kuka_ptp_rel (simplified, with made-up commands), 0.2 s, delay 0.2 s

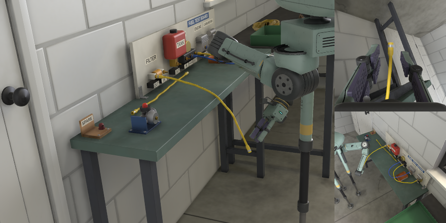R joints 65 103 124 122 -103 -101 2, 233 -275 635, 72 27 -64, -9 95 30, 37. Torso joints 523. Base. Camera 865 1191 1361, -17 -92 -35, -97 22 -9

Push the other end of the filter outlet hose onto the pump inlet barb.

PTP_REL {A1 -1.95, A2 -0.06, A3 1.14, A4 0.99, A5 2.05, A6 0.78, A7 0.57}
GRIP(32.1)
